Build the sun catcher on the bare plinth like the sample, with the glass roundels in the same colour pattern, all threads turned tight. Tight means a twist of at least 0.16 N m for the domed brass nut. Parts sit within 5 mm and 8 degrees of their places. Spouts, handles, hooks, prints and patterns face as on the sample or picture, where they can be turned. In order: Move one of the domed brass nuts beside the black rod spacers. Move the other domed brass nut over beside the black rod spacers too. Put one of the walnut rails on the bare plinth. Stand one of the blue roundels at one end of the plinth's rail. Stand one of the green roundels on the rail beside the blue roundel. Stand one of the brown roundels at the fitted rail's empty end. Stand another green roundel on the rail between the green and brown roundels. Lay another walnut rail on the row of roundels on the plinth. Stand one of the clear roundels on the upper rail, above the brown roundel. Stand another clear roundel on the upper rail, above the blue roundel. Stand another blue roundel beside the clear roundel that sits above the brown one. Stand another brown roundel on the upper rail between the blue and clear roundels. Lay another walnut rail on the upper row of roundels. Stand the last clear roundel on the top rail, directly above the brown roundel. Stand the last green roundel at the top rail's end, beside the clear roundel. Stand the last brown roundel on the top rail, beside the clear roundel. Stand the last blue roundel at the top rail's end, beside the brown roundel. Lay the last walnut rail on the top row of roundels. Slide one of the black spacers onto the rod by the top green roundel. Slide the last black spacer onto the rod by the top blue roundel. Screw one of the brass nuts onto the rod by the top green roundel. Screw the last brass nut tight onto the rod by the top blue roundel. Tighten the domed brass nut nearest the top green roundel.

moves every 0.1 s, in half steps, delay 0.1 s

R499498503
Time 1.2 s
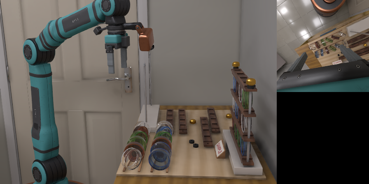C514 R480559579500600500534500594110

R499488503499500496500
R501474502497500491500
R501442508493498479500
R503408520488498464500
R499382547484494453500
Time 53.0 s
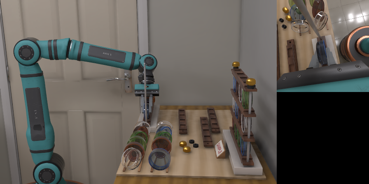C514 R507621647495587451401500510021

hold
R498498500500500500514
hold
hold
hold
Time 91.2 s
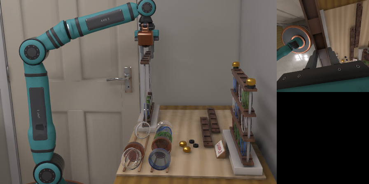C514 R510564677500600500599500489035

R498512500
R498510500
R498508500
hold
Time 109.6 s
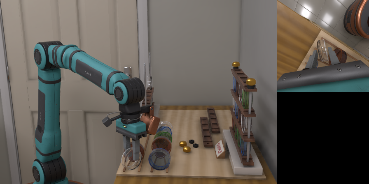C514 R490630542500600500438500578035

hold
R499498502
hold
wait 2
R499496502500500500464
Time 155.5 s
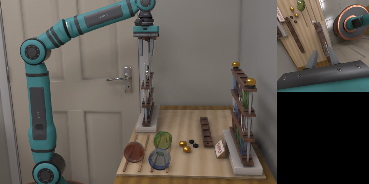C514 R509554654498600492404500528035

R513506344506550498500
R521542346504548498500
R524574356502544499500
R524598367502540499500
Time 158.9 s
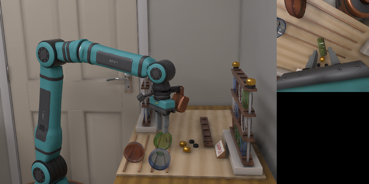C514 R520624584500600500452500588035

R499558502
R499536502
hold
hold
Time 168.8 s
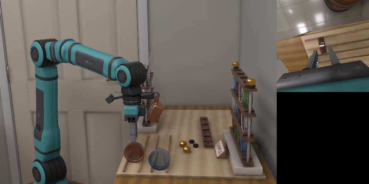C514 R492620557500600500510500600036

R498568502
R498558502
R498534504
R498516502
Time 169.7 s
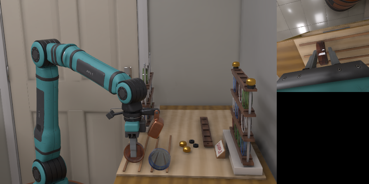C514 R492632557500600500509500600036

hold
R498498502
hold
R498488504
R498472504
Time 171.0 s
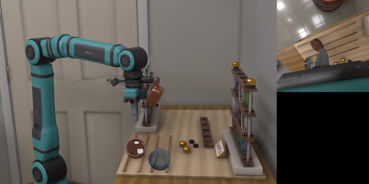C514 R494603583500600499536501593000

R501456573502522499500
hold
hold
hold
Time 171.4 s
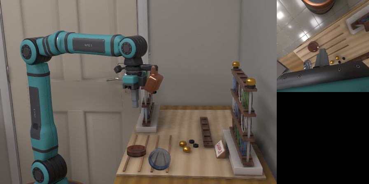C514 R495598591500600500545500589000

hold
R495506491495494491540
R494518479490488480540
R490540453483474457540
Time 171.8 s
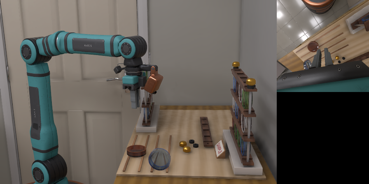C514 R494599590504600498543500590033

R491556434477464438540
R496566425476458425533
R502564425478456423500
R506562436484458423500
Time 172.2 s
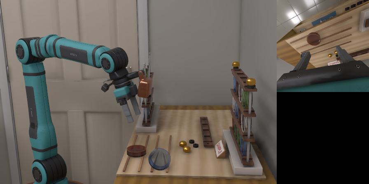C514 R494609580540591493522498598085

R505560448487460425500
R500560462493462426500
R496568474495464430500
R493586484498468438500
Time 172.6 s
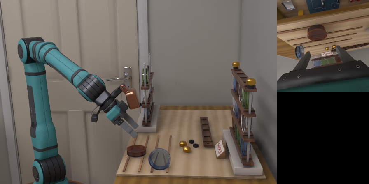C514 R495619572574567502498498600085

R492592492501476452500
R494582498500486470500
R496556502
R500530504
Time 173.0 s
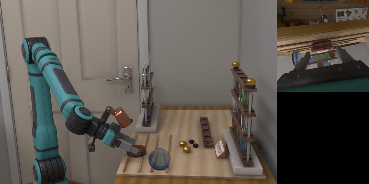C514 R494633571586550511488500599085

hold
R500502502
hold
hold
R498498502500500500460
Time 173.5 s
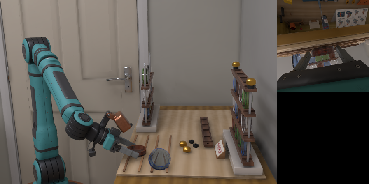C514 R494635571586550511487500599085

R498498502500500500460
R500498502500500500460
R500498502500500500490
R500494502500500500490
R500482502500500500490
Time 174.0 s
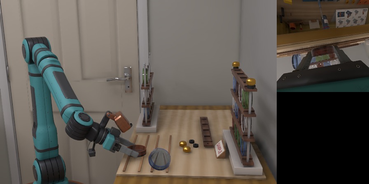C514 R494635571586550511487500599074

R499466504499496504500
R504456513495488520500
R511452524493476541500
R515460533484464564500
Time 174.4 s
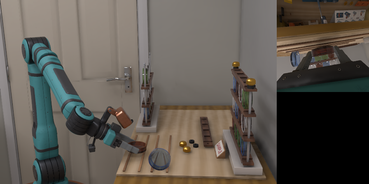C514 R495630573581557515482500598074

R514470535477454581500
R506482528466448589500
R497490518459444592500
R487496506449442590500
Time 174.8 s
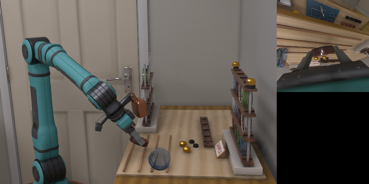C514 R496627578540589519455501590074

R484496496443442588500
R484494492434444582500
R490490490429446577500
R495488493431450565500
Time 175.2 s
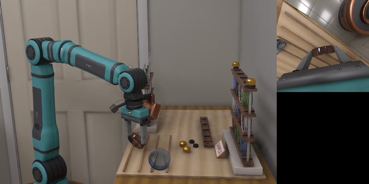C514 R494626576492599491429501571074

R501492496438458554500
R502506499455470536500
R503518500473482521500
R500520500
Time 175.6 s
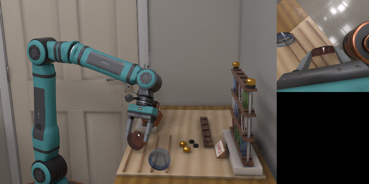C514 R494627576473588460417500555074

R498512501497496502500
hold
hold
hold
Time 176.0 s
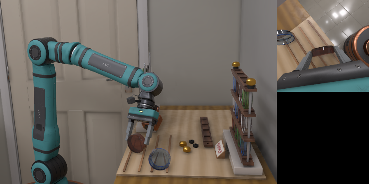C514 R494629576473587458416500554074

hold
hold
R498498501
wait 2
R498500501
R498504501
R498508501
R498510501
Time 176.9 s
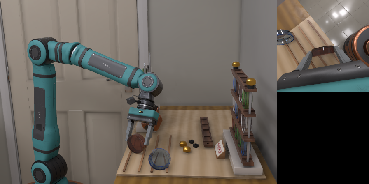C514 R494629575473587458416500554074

R498510501
R498498501
hold
hold
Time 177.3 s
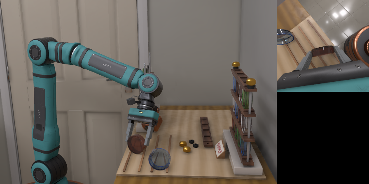C514 R494630575473587458416500554074

hold
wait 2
R497498499500500500511
hold
hold
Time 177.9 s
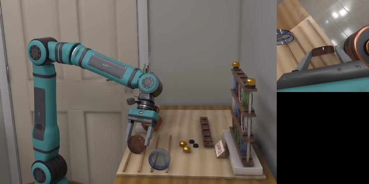C514 R494630575473587458416500554085

hold
R498490501
R498476501
R498458501501510497500
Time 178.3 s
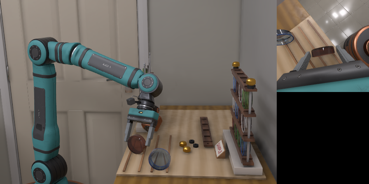C514 R494629575473587458416500554085

R493440500507534493500
R490434499515562486500
R487440499521590478500
R491454502520606472500
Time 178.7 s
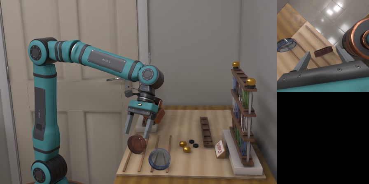C514 R493619575469591472434501575085

R496472504519614466500
R502486508514616464500
R504490506508616462500
R505490505501614463500
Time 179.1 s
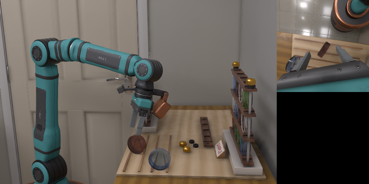C514 R493616576479598498493500600085

R506488500495608464500
R506492499491592471500
R503500497492568477500
R502508499495542487500
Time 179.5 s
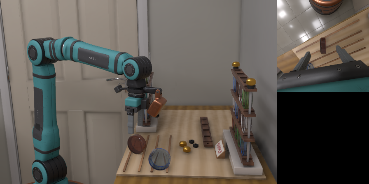C514 R494615575497600502546500589085

R500508500496520493500
R498504501
hold
hold
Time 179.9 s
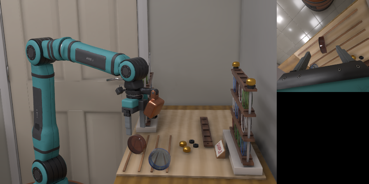C514 R494616575500600500554500584085

hold
R497514502500502500460
R498532504500502500460
R498558504500502500463
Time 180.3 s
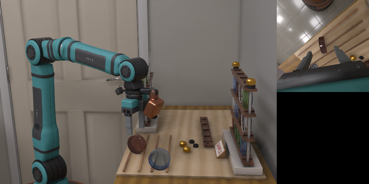C514 R494618575500600500554500584051

R498572504
R497570502
R497558502
R498534501
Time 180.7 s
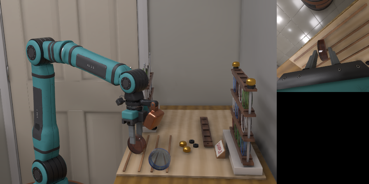C514 R494630575500600500555500584036

hold
hold
hold
hold
R498498501500500500464
